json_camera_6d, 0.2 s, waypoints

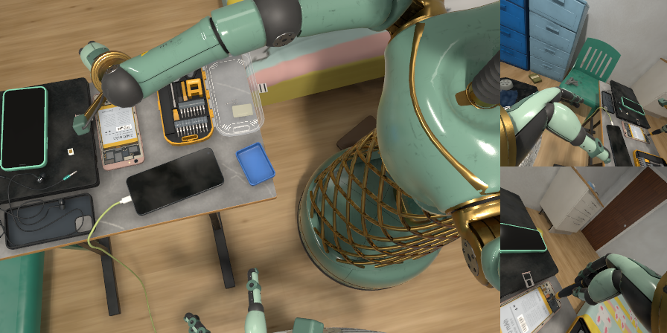R -241 -149 823, -8 17 98, -54 -84 10, 4, tips 12 31 104, 20 49 105, 5 47 105. L -35 166 619, -38 -64 67, 78 -61 -14, 81, tips 13 10 103, 18 -89 104, 3 -89 105. Camera 853, 0 -30 -95
{"right": {"position": [-0.241, -0.149, 0.823], "rotation": [-0.840, 0.518, -0.163, -0.537, -0.837, 0.103], "gripper": 0.004, "thumb": [0.012, 0.031, 0.104], "index": [0.020, 0.049, 0.105], "middle": [0.005, 0.047, 0.105]}, "left": {"position": [-0.035, 0.166, 0.619], "rotation": [-0.498, -0.469, -0.729, 0.780, -0.609, -0.141], "gripper": 0.081, "thumb": [0.013, 0.010, 0.103], "index": [0.018, -0.089, 0.104], "middle": [0.003, -0.089, 0.105]}}

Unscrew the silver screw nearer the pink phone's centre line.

{"right": {"position": [-0.242, -0.149, 0.826], "rotation": [-0.800, 0.573, -0.179, -0.593, -0.800, 0.091], "gripper": 0.000, "thumb": [0.014, 0.047, 0.098], "index": [0.018, 0.039, 0.101], "middle": [0.005, 0.041, 0.101]}, "left": {"position": [-0.035, 0.166, 0.619], "rotation": [-0.499, -0.469, -0.729, 0.780, -0.610, -0.142], "gripper": 0.081, "thumb": [0.013, 0.010, 0.103], "index": [0.018, -0.089, 0.104], "middle": [0.003, -0.089, 0.105]}}
